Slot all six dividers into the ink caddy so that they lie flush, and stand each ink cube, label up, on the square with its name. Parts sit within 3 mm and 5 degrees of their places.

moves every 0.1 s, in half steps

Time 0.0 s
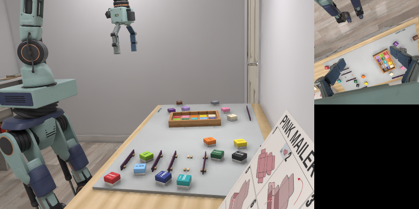C515 R462515544500600501538499592138e379419548

hold
B505499503
B516497509
B532494518
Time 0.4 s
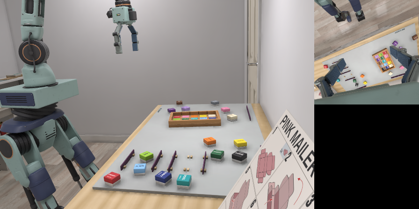C515 R465515544500600501537499593138e381419546

B545492526
B552490530
B553490530
B549491528
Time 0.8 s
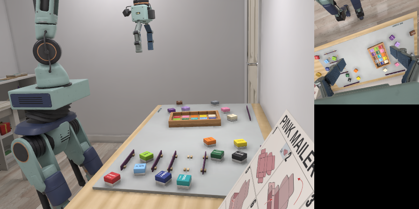C515 R485515541500600501528499596138e399419537

B539493522
B524496514
B509499505
hold
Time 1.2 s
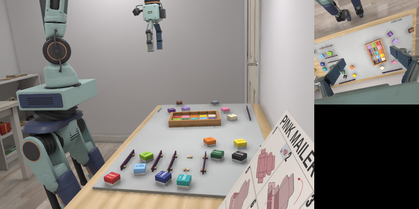C515 R493516541499600501525500597138e411419533

hold
hold
hold
hold
R505502480498490498460
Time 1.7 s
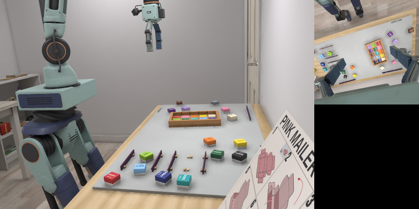C515 R492515541500600501525499597138e410419533

R512504458494476498460
R521510433490464498460
R532518415488454495460
R542524400486448495460
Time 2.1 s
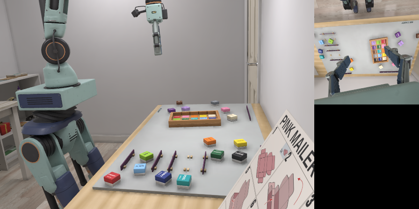C515 R497518528503600495499505600105e412419532

R551528392484446497460
R557534394484448499460
R560540396484452499460
R564542397484454499472
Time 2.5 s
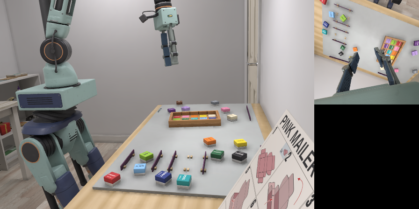C515 R509525505507599486461516591047e425423530

R566546399484456499500
R568548405486460501500
R568552409486462501500
R570558409486464501500
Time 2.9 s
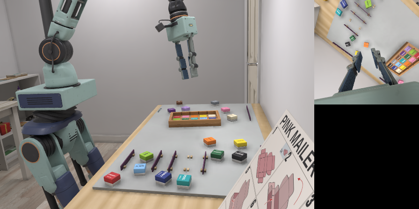C515 R524536484511597479435523573034e441431524

R572562411486464501500
R572564417486466501500
R572568417486468501500
R574572419488470501500
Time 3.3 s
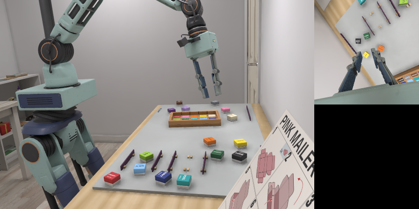C515 R539550464515595473418527551034e457445514

R571574423488472501500
R569576425488474501500
R569580429488476501500
R567580433488478501500
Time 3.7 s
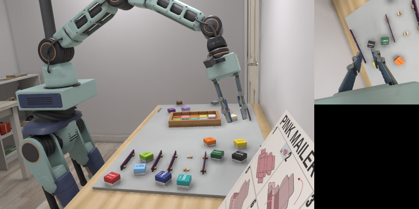C515 R553564449517594469410528534034e469467503

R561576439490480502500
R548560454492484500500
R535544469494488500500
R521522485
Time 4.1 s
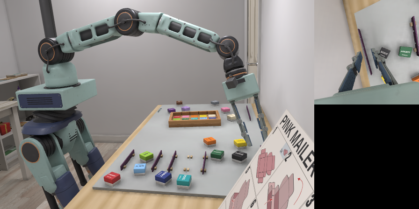C515 R565580436519592466405527518034e475490495

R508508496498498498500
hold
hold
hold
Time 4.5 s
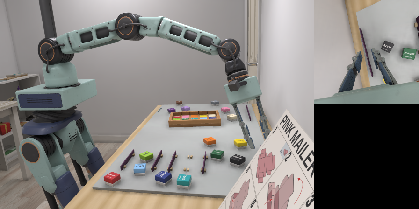C515 R566581436520591465405527517034e475492495

hold
R512500501498500494500
R522504499499500488500
R520518499498500490500
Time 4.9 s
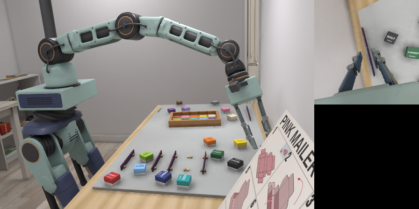C515 R568581436523591464406530517034e475492495

R510530498498500494500
R504524500
R502506500500500498500
hold
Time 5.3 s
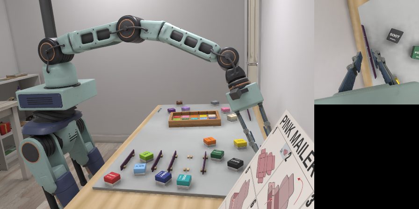C515 R570585436527589464408534517034e476494495

R500500500
R500504500500500500482
R500516500
R500528500
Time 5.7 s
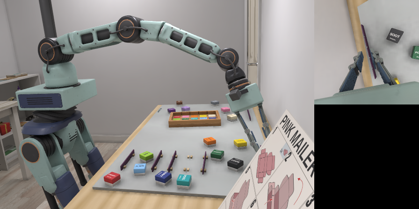C515 R570587436527589464408535517020e476495495

R500530500
R500522500
R500514500
R500510500500500500484
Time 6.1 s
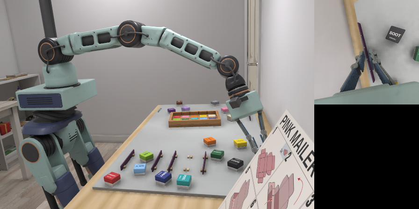C515 R570592436527589464408535517016e476499495

hold
hold
hold
hold
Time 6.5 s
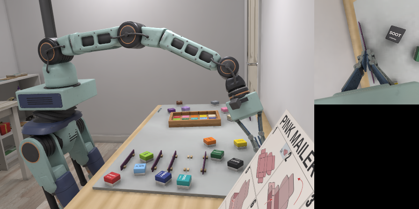C515 R570592436527589464408535517002e476499495

hold
R500496500
R500484500
R498470506502502500500
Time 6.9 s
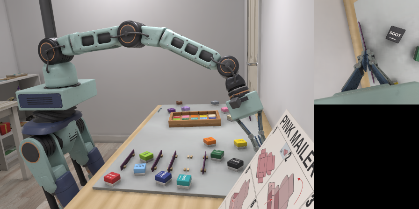C515 R570591436527589464408535517002e476498495

R491456530502510502500
R486450557502520506500
R478458587502532510500
R469472609504540510500
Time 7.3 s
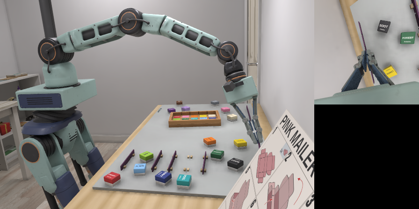C515 R567581447519591462410531531002e477487504

R467486619504544510500e514482587
R465494623506546510500e515500581
R467500623506548510500
R465502621508546510500
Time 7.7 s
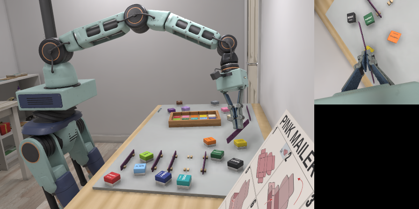C515 R559579473500592462424525560002e480484521

R465502621510546510500
R465502621510546508500
R463502623510546506500
R463502623510546506500
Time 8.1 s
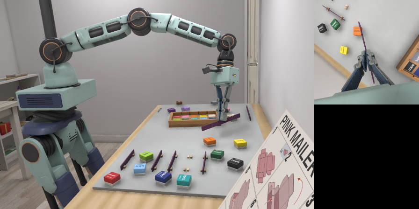C515 R552579499483594471447516583002e481486531

R463500621510548506500
R465502617512546507500
R463502619512546505500
R461502618512546503500
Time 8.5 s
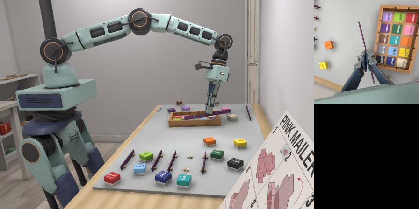C515 R545579522473595484475509596002e480485538

R463502613512542503500
R468504603512540501500
R475510581508532500500
R482512553506522500500
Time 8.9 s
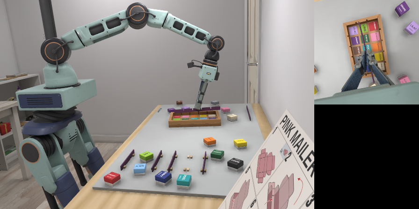C515 R537580546469595500506502600002e477479544

R491508528
hold
hold
hold
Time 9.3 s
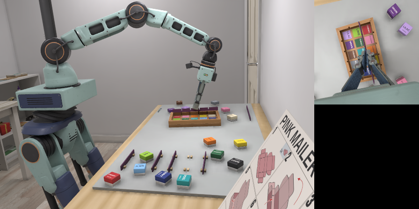C515 R535581551469595504513500599002e477478545

R496510500498500502500
R492518500498500504500
R494518500
R500512500
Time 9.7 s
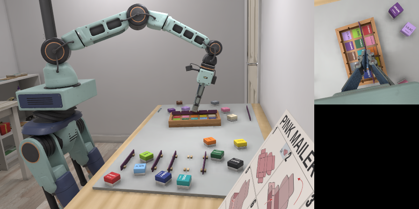C515 R534584551468595503513501599002e478480545

R500514500
R500518500
R500518500
R500516500
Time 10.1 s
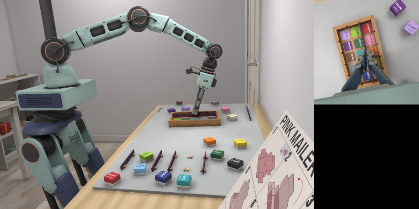C515 R534588551468595503512501599002e478483545

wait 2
R500502500
hold
R500502500500500500510
R500502500500500500507
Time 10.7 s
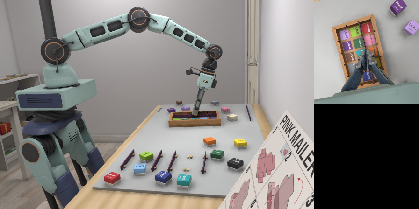C515 R534588551468595503513501599003e478483545

hold
hold
R500498500500500500513
R500490500
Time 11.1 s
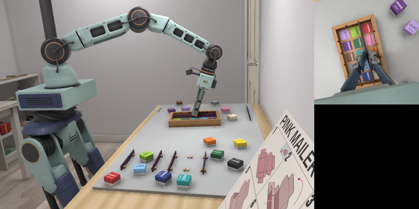C515 R534588551468595503513501599015e478483545

R500482500
R500472500
R500466500
R500470500
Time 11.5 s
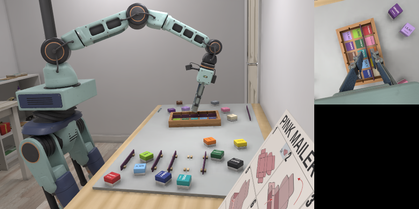C515 R534582551468595503513501599026e477480545

R500478500
R500488500
R500496500
hold
hold
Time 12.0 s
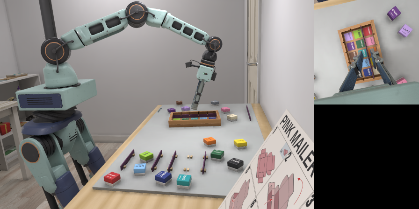C515 R534580551468595503513501599026e477478545

hold
B500505500
B501513500
B502521500
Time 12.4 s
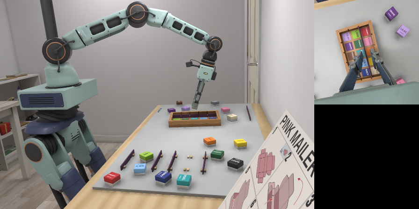C515 R535580554468595503513501599026e478478547

B502526499
B503529499
B503526500
B502520500
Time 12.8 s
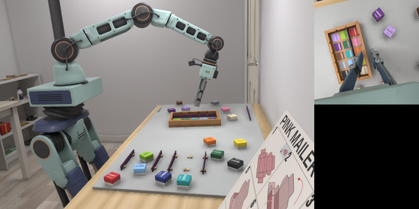C515 R539580566468595503513501599026e482478558

B501512500
hold
hold
hold
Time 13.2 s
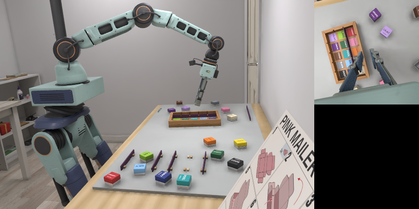C515 R540580567468595503513501599026e483478561

hold
hold
hold
R516496497504488494508
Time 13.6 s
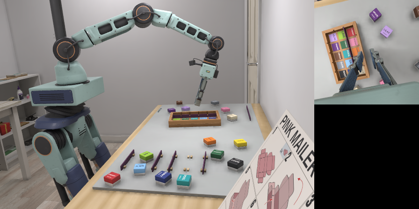C515 R540580567468595503511500599026e483478561

R532494495509476486500
R552494492513464479500
R567496489515452475500
R583498488513438467500
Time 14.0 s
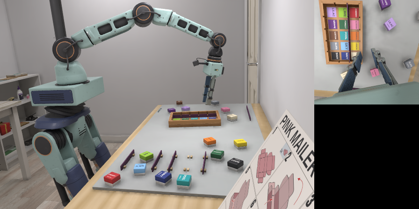C515 R550579566480598505486492599034e483478558

R591500486512430462500
R593498486508430460500
R597500484504428458500
R597504486500428458500
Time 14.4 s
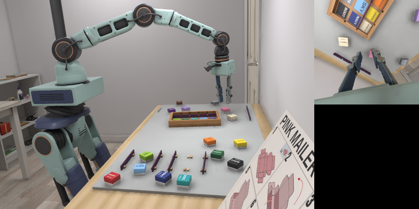C515 R571579562506600508435498576034e484479552

R597506486494428458500
R591512486490432458500
R581520487488440461500
R560526493489458472500
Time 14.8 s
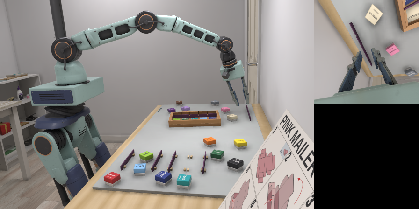C515 R592582559532594511409528531034e486486546

R540528496493474480500
R518518499496488490500
hold
R500500500500500498500
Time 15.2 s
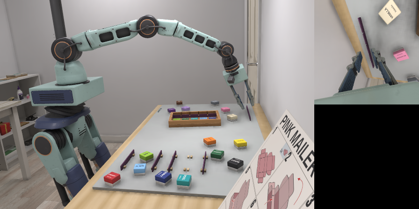C515 R595585559537592512409534523034e487490545

hold
hold
R502516502500500500481
R502532504
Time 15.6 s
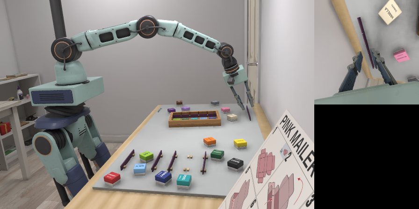C515 R595587559537592512409534523026e487491544

R500534504
R500524502
R502514500
R502508500502500500485
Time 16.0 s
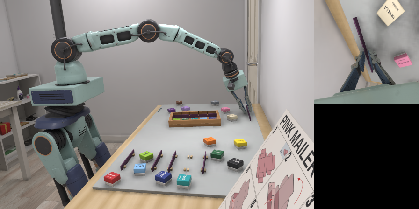C515 R596592559538592512409534523013e488495545

R500504500
hold
hold
R500498500
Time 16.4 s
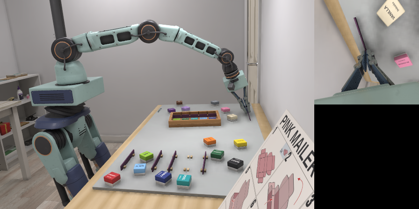C515 R596592559538592513409534523002e488495544

R498484500
R492468500500504502500
R470454493500518506500
R444448488502536508500
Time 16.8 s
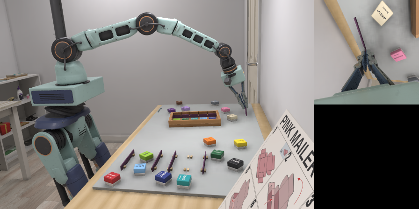C515 R593587559537592511410533528002e487487545

R413454478505556512500
R389468473509570516500
R379484469511576516500e452408546
R377494467513578517500
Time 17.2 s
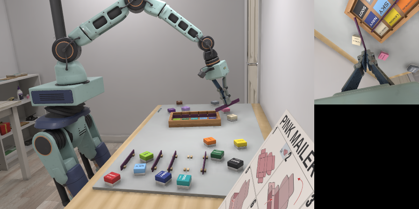C515 R571579553531595500431522569002e477463552

R375500465515580515500
R377502465517580513500
R379504467518578509500
R387506469516572505500
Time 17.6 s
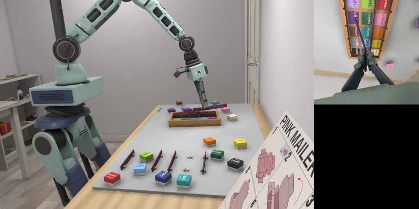C515 R541579545522597497488506599002e467449556

R413508476514556503500
R441512483510540502500
R470510491504520502500
hold
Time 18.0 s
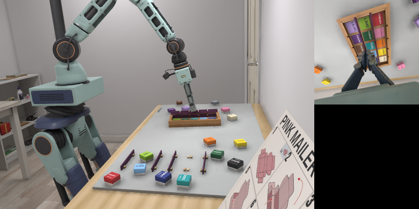C515 R530581542521598497513500599002e462444555

R500500500500500502500
hold
hold
R500512498496500500500
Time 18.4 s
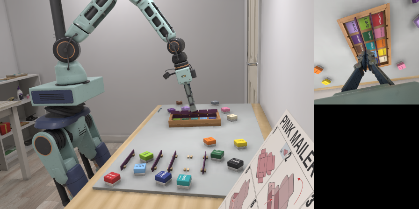C515 R530581542520598497513500599002e462444556

R502522498492502502500
R502522498
R502514500
R500514500
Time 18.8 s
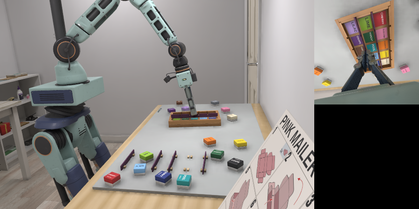C515 R530585541519598494514504599002e465448559

R500516500
R500518500
R500516500
R500510500
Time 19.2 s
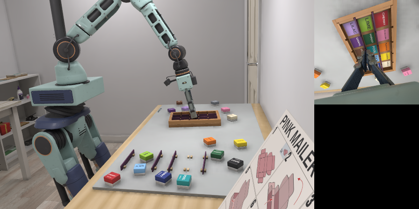C515 R530589541519598494514504599002e467450558

hold
hold
R500504500500500500510
R500504500500500500507
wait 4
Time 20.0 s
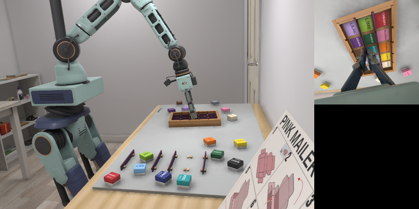C515 R530589541519598494514504599013e467450558

hold
hold
R500494502500500500513
R500486500
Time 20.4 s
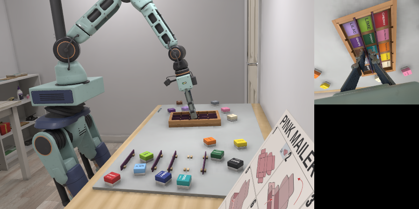C515 R530588541519598494514503599015e467450558

R498476494500502500521
R495466486502508500500
R488464461504520502500
R479468429508534502500
